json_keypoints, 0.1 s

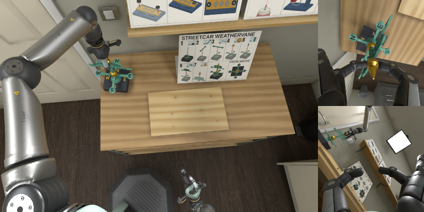R 388 -56 949, 36 69 62, -7 -65 76, 32, tips 0 -26 129, 23 102 129, 0 24 131, -23 103 129. L 534 592 1097, 1 -2 -100, -57 -82 1, 21, tips 0 24 129, 23 -102 130, 0 -15 131, -23 -102 130. Base. Camera 335 71 1960, 21 19 -96, 66 -75 -1
{"right": {"points": [345.0, -139.7, 874.3, 389.7, -39.5, 929.5, 386.2, -73.1, 968.9], "thumb": [0.0, -25.8, 128.8], "index": [23.0, 102.3, 129.1], "middle": [0.0, 23.7, 130.7], "ring": [-23.0, 102.6, 129.2]}, "left": {"points": [533.4, 594.4, 1217.4, 522.2, 575.2, 1097.7, 545.8, 608.9, 1097.2], "thumb": [0.0, 24.2, 128.6], "index": [23.0, -102.3, 129.6], "middle": [0.0, -14.6, 130.6], "ring": [-23.0, -102.3, 129.5]}, "base": [0.0, 0.0, 0.000]}

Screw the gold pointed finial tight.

{"right": {"points": [345.0, -140.1, 874.3, 389.6, -39.8, 929.2, 386.1, -73.7, 969.0], "thumb": [0.0, -26.0, 128.9], "index": [23.0, 102.6, 128.8], "middle": [0.0, 23.9, 130.6], "ring": [-23.0, 102.6, 129.3]}, "left": {"points": [534.2, 592.0, 1217.0, 523.8, 584.0, 1097.1, 545.3, 595.9, 1096.9], "thumb": [0.0, 15.5, 125.9], "index": [23.0, -94.3, 135.6], "middle": [0.0, -2.6, 123.6], "ring": [-23.0, -94.3, 135.5]}, "base": [0.0, 0.1, 0.000]}
